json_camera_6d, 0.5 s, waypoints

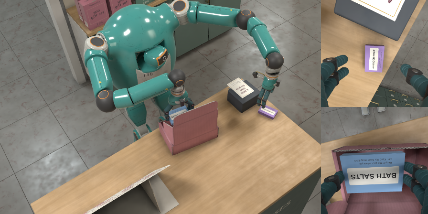R 84 30 1688, 8 63 77, 91 -35 20, 94, tips 0 -58 146, 12 54 147, -12 53 147. L 495 -46 1740, 8 63 78, 58 -66 47, 88, tips 0 53 145, 12 -52 147, -12 -52 147. Base. Camera 1459, -8 -63 -77
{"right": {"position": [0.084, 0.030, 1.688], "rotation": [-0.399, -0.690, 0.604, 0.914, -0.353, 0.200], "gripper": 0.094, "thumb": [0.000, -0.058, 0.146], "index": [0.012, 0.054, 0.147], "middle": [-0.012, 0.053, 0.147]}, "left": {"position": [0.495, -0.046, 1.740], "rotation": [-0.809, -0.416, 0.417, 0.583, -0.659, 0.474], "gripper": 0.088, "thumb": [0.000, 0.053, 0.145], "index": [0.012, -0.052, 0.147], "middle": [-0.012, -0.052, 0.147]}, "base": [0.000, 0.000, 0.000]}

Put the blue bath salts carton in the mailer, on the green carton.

{"right": {"position": [0.125, 0.077, 1.702], "rotation": [-0.399, -0.689, 0.604, 0.914, -0.354, 0.200], "gripper": 0.079, "thumb": [0.000, -0.047, 0.146], "index": [0.012, 0.046, 0.147], "middle": [-0.012, 0.046, 0.147]}, "left": {"position": [0.499, -0.040, 1.743], "rotation": [-0.816, -0.410, 0.408, 0.574, -0.661, 0.484], "gripper": 0.088, "thumb": [0.000, 0.053, 0.145], "index": [0.012, -0.052, 0.147], "middle": [-0.012, -0.051, 0.147]}, "base": [0.000, 0.000, 0.000]}
